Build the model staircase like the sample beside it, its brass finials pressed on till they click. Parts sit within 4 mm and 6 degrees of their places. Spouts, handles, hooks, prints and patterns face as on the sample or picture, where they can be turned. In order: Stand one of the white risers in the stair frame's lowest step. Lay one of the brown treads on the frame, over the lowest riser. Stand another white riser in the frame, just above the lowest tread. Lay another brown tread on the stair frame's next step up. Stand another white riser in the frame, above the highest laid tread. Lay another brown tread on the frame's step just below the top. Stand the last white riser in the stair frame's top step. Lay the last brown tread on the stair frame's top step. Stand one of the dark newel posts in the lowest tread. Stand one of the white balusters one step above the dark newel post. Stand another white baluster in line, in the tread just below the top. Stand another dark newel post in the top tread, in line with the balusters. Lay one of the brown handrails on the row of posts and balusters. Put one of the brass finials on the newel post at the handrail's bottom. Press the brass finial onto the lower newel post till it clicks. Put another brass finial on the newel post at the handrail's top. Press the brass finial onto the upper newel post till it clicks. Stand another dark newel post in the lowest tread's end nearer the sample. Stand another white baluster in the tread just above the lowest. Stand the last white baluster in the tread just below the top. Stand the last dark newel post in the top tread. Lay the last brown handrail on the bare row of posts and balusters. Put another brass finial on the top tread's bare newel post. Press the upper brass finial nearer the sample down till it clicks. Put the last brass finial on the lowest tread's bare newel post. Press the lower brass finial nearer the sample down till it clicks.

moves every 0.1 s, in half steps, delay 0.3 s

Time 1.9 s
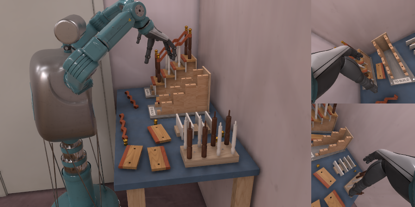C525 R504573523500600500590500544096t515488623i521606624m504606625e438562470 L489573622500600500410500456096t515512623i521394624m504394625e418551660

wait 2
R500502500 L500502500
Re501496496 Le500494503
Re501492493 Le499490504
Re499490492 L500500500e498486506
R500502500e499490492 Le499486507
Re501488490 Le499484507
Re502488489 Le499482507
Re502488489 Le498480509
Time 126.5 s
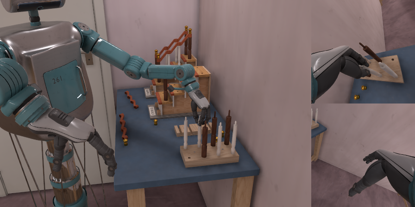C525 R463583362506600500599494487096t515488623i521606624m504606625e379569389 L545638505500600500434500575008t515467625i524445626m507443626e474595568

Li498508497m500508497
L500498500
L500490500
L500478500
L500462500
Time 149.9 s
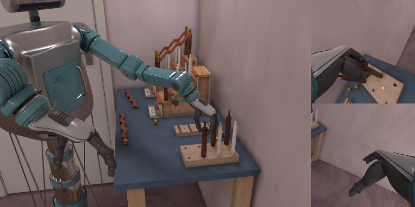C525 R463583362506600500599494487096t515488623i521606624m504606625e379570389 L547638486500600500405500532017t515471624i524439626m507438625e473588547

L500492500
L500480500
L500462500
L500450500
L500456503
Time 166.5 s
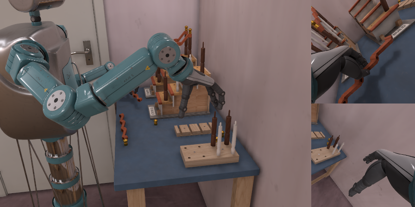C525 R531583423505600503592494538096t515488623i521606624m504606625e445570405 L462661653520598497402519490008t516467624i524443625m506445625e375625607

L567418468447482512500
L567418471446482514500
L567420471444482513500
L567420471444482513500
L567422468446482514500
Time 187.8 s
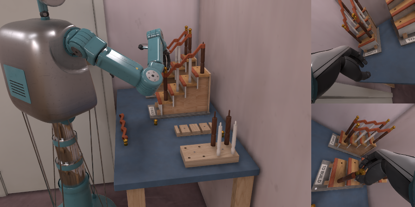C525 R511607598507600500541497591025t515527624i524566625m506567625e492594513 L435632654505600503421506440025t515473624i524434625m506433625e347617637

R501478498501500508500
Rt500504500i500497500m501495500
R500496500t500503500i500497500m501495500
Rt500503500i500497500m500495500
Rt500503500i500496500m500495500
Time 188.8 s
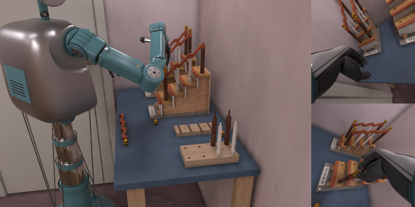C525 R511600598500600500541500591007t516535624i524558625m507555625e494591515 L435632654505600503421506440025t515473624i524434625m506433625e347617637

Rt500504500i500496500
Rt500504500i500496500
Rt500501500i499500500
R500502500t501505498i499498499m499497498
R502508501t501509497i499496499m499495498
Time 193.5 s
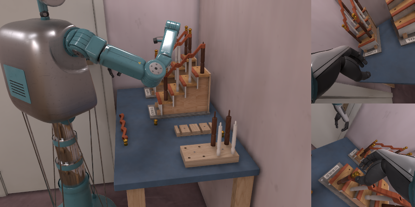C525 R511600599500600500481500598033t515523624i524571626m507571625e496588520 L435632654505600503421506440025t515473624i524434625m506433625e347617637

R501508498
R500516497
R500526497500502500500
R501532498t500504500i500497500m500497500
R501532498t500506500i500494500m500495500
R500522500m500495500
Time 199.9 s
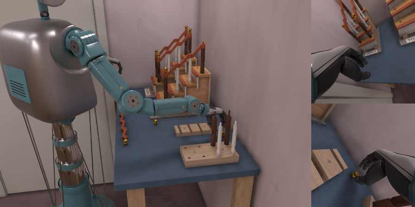C525 R575665537534594498585470544033t515523624i524570625m506571625e472612501 L435632654505600503421506440025t515473624i524434625m506433625e347617637

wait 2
R502508501
R504516501500502500500
R510526501
R513530500t500503500i500497500m500498500
R511526499t500505500i500495500m500496500
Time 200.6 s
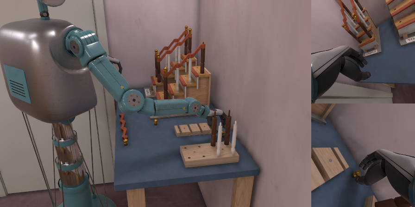C525 R575667537534594498585470544033t515523624i524570625m506571625e473612503 L435632654505600503421506440025t515473624i524434625m506433625e347617637

R506520500t500505500i500495500m500496500
R503510500t500505500i500495500m500496500
Rt500504500i500495500m500496500
Rt500504500i500495500m500496500
Rt500504500i500494500m500495500
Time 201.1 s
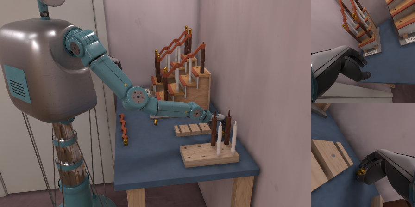C525 R577673537534594498585470544024t515528624i524566625m506567625e477610507 L435632654505600503421506440025t515473624i524434625m506433625e347617637

Rt500505500i500494500m500498500
Rt500499500i500494500m500501500
Rt500503499i499498499m500499499
Rt501508498i499498499m500496499
Rt501511497i499498499m500495499
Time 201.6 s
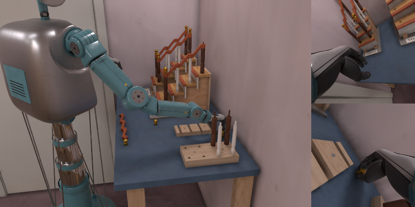C525 R578673537534594498585470544015t515531625i524559626m506563626e477610507 L435632654505600503421506440025t515473624i524434625m506433625e347617637

Rt501509498m500497499
Ri499496499m500496499
Ri499495498
Rm500497499
R500492500
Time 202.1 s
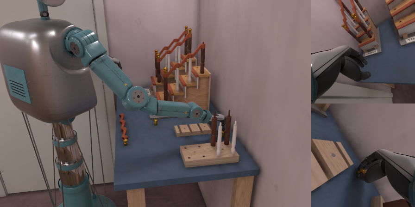C525 R578673537534594498585470544012t515533624i524558626m506562625e477610507 L435632654505600503421506440025t515473624i524434625m506433625e347617637

R502482501
R500462506t501509497m500497499
R499444510
R496426523
R494414534
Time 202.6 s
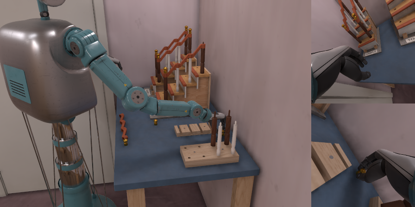C525 R578671538534594498585470544011t515533624i524557625m506561625e477610506 L435632654505600503421506440025t515473624i524434625m506433625e347617637

R492408546500498500500
R492406552499496502500
R494404553499496504500
R494402550500494506500
R494402550500492506500
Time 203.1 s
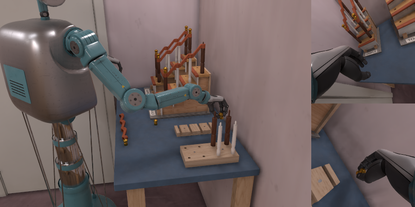C525 R576649546534594498585470544011t515534624i524558625m507561625e475611504 L435632654505600503421506440025t515473624i524434625m506433625e347617637

R494402547500492506500
R493400544499494507500
R492400543499494507500
R490398542500494506500
R492398540500494506500
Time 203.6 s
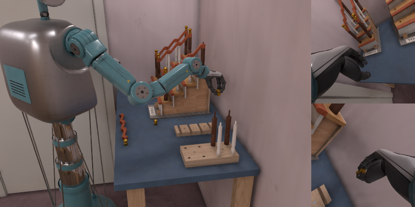C525 R574623559530596499583475549011t515534624i524558625m507561625e482605508 L435632654505600503421506440025t515473624i524434625m506433625e347617637

R490398542502494507500
R490400542501494508500
R488402545500494506500
R485404551500494506500
R483410559500494506500t500508498
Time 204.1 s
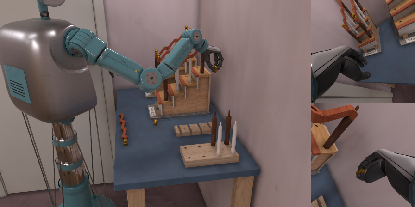C525 R571597570524597501582480553011t515534624i524558625m507561625e493594516 L435632654505600503421506440025t515473624i524434625m506433625e347617637

R484414565500494506500
R479424574500494506500
R476434580502496504500
R479452577502496501500
R482468569502498501500
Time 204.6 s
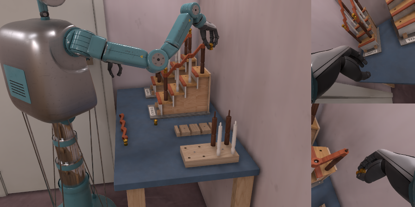C525 R567573585518598502580484558011t515534624i524557625m507561625e500578531 L435632654505600503421506440025t515473624i524434625m506433625e347617637

R487486552
R490500536
R496510517
R499516507
R500512500
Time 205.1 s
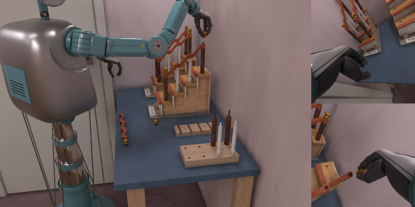C525 R562563603516599502579486559011t515534624i524557625m507561625e499567547 L435632654505600503421506440025t515473624i524434625m506433625e347617637

hold
hold
hold
hold
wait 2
R501500498
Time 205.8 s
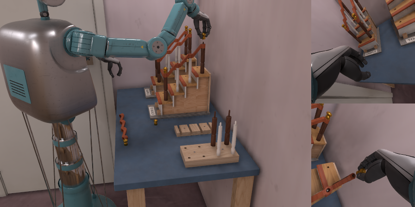C525 R562566604516599503579485559011t515534624i524557625m507561625e499568548 L435632654505600503421506440025t515473624i524434625m506433625e347617637

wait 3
R500502500498500506500
R499506502496500510500
R500508503495500515500
R502512501494500516500
R502514501496500510500
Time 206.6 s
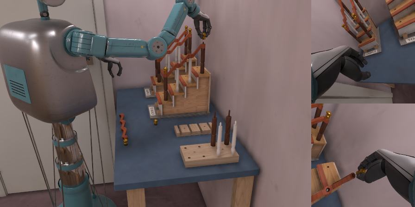C525 R562566604515599502579487559011t515534624i524557625m507561625e499567548 L435632654505600503421506440025t515473624i524434625m506433625e347617637

R500518503499500504500
R500520500
R500516500
R502510501t501508498m499496498
hold
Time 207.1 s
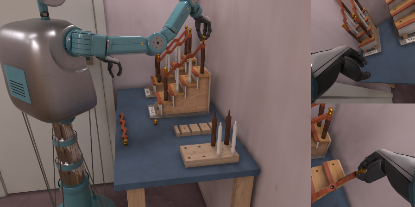C525 R562569604505600499580497560011t515534624i524557625m507561625e499564550 L435632654505600503421506440025t515473624i524434625m506433625e347617637

hold
hold
R500500500t500504499i500498500m500499500
Rt499500500i500500501m501500500
Rt500499500i500501500m500501500
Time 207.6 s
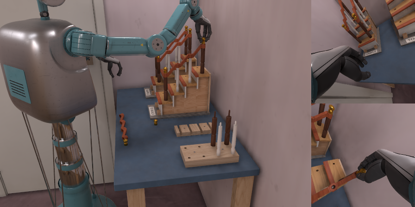C525 R562572604505600499580497560011t515533624i524557625m506560624e498566550 L435632654505600503421506440025t515473624i524434625m506433625e347617637

R500500500t500498500i500502499m500502500
Rt500498500i500503499m500503500
Rt500497500i500503500m500503500
Rt500496499i500507500m500504500
R500498500t501497500
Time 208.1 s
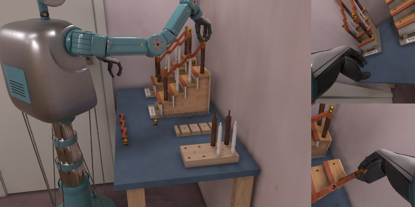C525 R562572604505600499580497560014t515531625i524558625m506562624e498566550 L435632654505600503421506440025t515473624i524434625m506433625e347617637

R500492500m500502501
R500484500
R500476500500500503500
R500470497500500506500t500504500i500498500m500498500
R500472497502500507500t500506500i500496500m500495500
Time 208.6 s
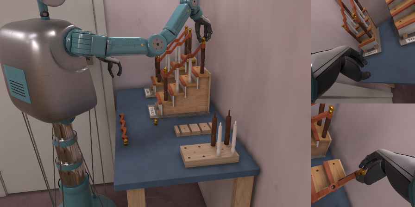C525 R562571604504600499580497560024t515527624i524566625m506566625e499565550 L435632654505600503421506440025t515473624i524434625m506433625e347617637

R500478497t500506500
R501486498500500503500t500505500i500496500m500495500
Rt500505500i500496500m500495500
Rt500505500i500496500m500495500
Rt500505500i500496500m500495500
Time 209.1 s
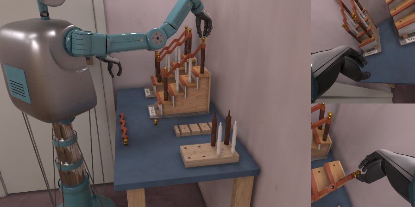C525 R562564604501600500580500560016t515532625i524563625m506563625e499558552 L435632654505600503421506440025t515473624i524434625m506433625e347617637

Rt500505500i500496500m500495500
Rt500505500i500496500m500495500
Rt500504500i500496500m500495500
Ri500495500
Ri500495500
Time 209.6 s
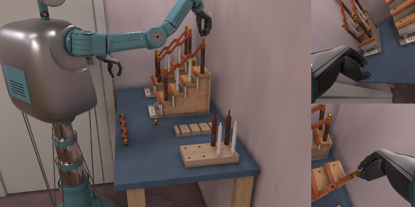C525 R562564604500600500580500560003t516539625i524558625m506556625e499557552 L435632654505600503421506440025t515473624i524434625m506433625e347617637

Rt500503499i499499500m500498499
Rt500508497i499498499m500496498
Rt501512496i499497498m500494497
R500502500t500505498i500499499m500497499
R500506500t500504499m500498499
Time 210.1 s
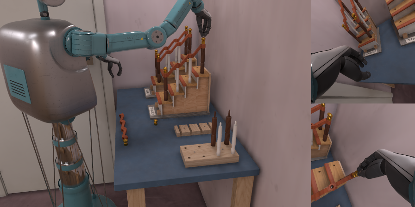C525 R562564604500600500580500560000t516542625i524552626m506551626e499557552 L435632654505600503421506440025t515473624i524434625m506433625e347617637

R501512498503500500500
R501518498502500501500
R503522500499500502500
R503530500497500503500t500506498m500498499
R503540500496500505500t500510496i499496499m499497499
R506546500495500506500t500508497i499497499m500498500
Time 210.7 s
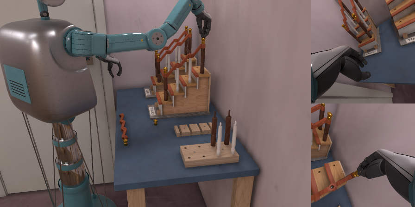C525 R562565604500600501580500560000t516543625i524553625m507550625e499559551 L435632654505600503421506440025t515473624i524434625m506433625e347617637

R507550501t500507497
R507552501t500507498
R504552501495500506500
hold
R507552501
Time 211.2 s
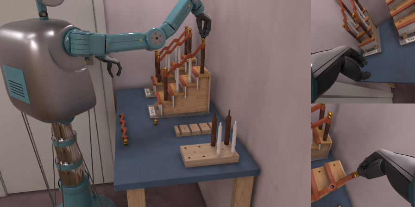C525 R562566604500600501580500560000t516543624i524552625m506549623e499559551 L434632654506600503421506440025t515473624i524434625m506433625e347617637

R507552501
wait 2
R504546501
R504538501496500505500
R504522501499500502500t500501499i500502500m500503501
R502508501500500500500t499491500i500509501m501511502
R500496500t499484500i501512501m500515502
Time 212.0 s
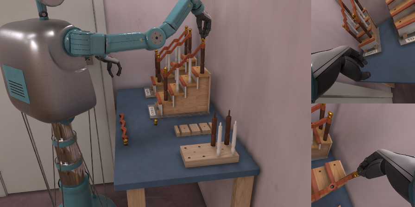C525 R562566604499600500580500560000t516543624i524552625m507550623e499559552 L434632654506600503421506440025t515473624i524434625m506433625e347617637

R500486500501500498500t499482500i500512500m501517502
R499480502501500498500t500489500m500515502
R499482502m499506500
R500490500t500499500m499500500
hold
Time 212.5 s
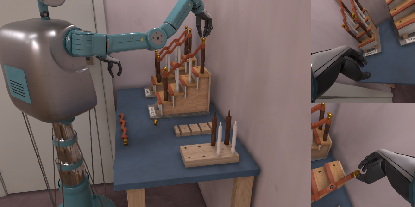C525 R562564604500600501580499560021t515529624i524565625m507565625e499558552 L435632654505600503421506440025t515473624i524434625m506433625e347617637

hold
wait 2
R500492497t500497500i500503500m500503500
R502486494
R507486477
R514494456500502500500
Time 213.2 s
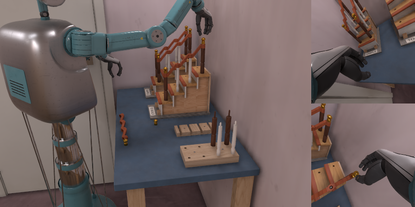C525 R562562604500600501580499560026t515526624i524567625m506567625e499556552 L435632654505600503421506440025t515473624i524434625m506433625e347617637

R522508432500506500500
R526522414501512498500
R524536405503520497500
R521546402503528497500
R516556405501534496500
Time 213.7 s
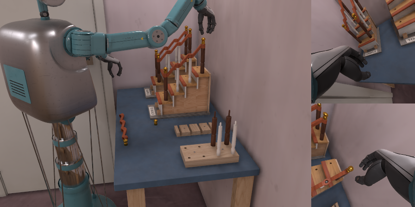C525 R564560595500600501581499558032t515524624i524570625m506570625e500557547 L435632654505600503421506440025t515473624i524434625m506433625e347617637

R510564408503536497500
R505570412501536498500
R504572413501536498500
R502574415502534501500
R502572412502534501500
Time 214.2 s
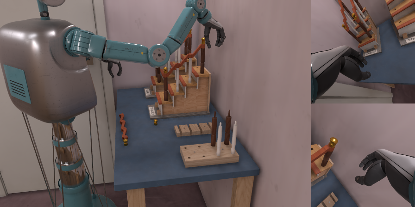C525 R570573570504600503593495535032t515524624i524570625m506570625e501574529 L435632654505600503421506440025t515473624i524434625m506433625e347617637

R505568412500536503500
R507566409499536504500
R510562408499534504500
R513560405499534504500
R516558405499532504500
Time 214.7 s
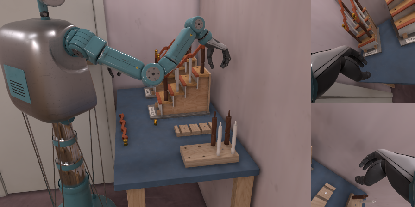C525 R571592547505600503600495504032t515524624i524570625m506570625e495588512 L435632654505600503421506440025t515473624i524434625m506433625e347617637

R516558405496530505500
R516560411496522505500
R515564421497514503500
R511564441499508502500
R507558464
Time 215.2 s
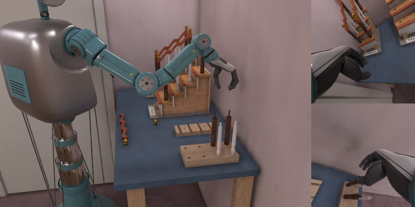C525 R574608522502600501597499474032t515524624i524570625m506570625e490594503 L435632654505600503421506440025t515473624i524434625m506433625e347617637

R503544484
R501528496
R500514500
R499504502
hold
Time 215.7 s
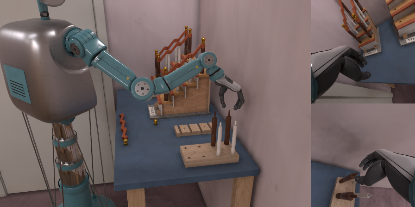C525 R577623508500600501594500467032t515524624i524570625m506570625e486598500 L435632654505600503421506440025t515473624i524434625m506433625e347617637

hold
hold
R502508501
R500518503
R500530503
R500538503
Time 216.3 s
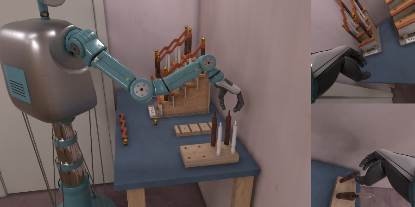C525 R576625508500600500594500467032t515524624i524570625m506570625e485598500 L435632654505600503421506440025t515473624i524434625m506433625e347617637

R500544500
R500546500t500503500i500498500m500498500
R500536500t500505500i500496500m500495500
R500524500
Rt500504500i500496500m500495500
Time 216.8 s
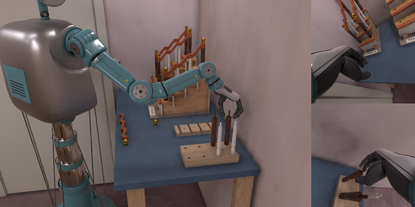C525 R577634509500600500594500467032t515524624i524570625m506570625e484601501 L435632654505600503421506440025t515473624i524434625m506433625e347617637

R500504500t500503500i500496500m500495500
Rt500503500i500496500m500495500
Rt500503500i500496500m500495500
Rt500499500i500496500m500501500
Ri500496500m500501500
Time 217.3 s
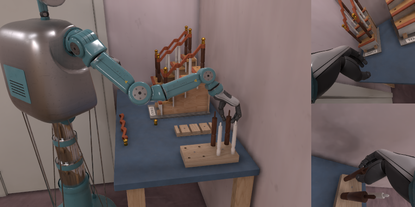C525 R577638509500600500594500467019t515529624i524564625m506563625e483602502 L435632654505600503421506440025t515473624i524434625m506433625e347617637

Ri500495500
Rt500505499i500499500m500497499
Rt501511498i499498499m500494498
Rt501510498i499500499m500495498
R500498500t501509498i499497499
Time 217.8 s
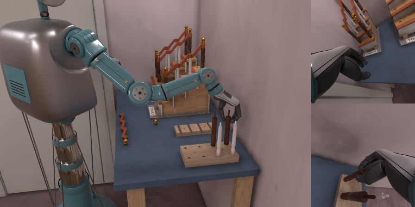C525 R577638509500600500594500467018t515528624i524559626m506562626e483602502 L435632654505600503421506440025t515473624i524434625m506433625e347617637

R500492500t501509497i499495498m500495498
R500480500t500510497
R500464500
R500452500
R499456502
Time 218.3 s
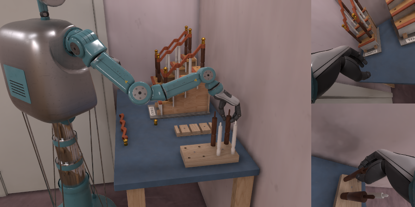C525 R577637509500600500594500467015t516531624i524560625m506561625e483602502 L435632654505600503421506440025t515473624i524434625m506433625e347617637

R495468509500498500500
R489474525
R480472541
R469470560499498502500
R459466575500494503500
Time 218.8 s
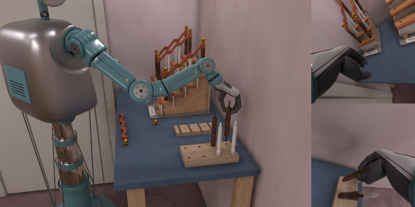C525 R576627510500600500595500468015t516531624i524560625m507561625e485600501 L435632654505600503421506440025t515473624i524434625m506433625e347617637

R454462584502488504500
R445462588500482506500t500511497m499494498
R440462588500474506500t501513496i499494498m499493497
R437464585502466507500t501514496i499493498m499492497
R431466580503462508500
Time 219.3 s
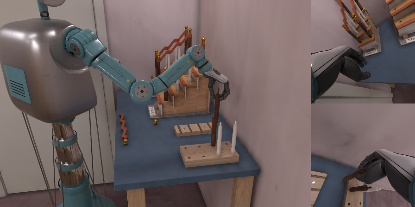C525 R566618528499600500597501474015t516531624i524560625m507561625e484602505 L435632654505600503421506440025t515473624i524434625m506433625e347617637

R426468576503462508500e501502511
R420468571503462508500
R417470568503462505500
R413472565505464504500e503496497
R410472562505464504500e512480476
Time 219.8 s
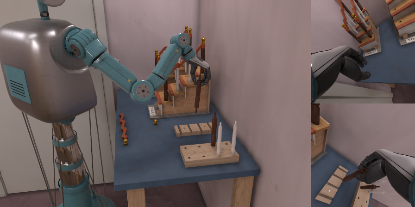C525 R548609550493600500600507504014t516531624i524560625m506560625e484604510 L435632654505600503421506440025t515473624i524434625m506433625e347617637

R407474559503466503500e518470470
R407476559503468503500e522464474
R407476562503468503500e527460481
R408478563504470501500e531452495
R413478570504472498500e535450512
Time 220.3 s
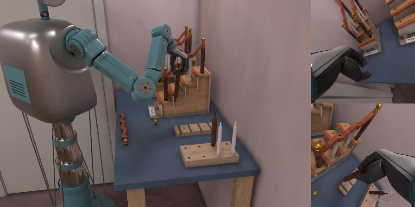C525 R524602566492600500593508535014t516531624i524560625m506560625e486601508 L435632654505600503421506440025t515473624i524434625m506433625e347617637

R424478579504472498500t500514496e537450537
R442478592503474497500e536454563
R462480602503478497500e531456577
R488482609503482497500e523460583
R511488610501488496500e511474589
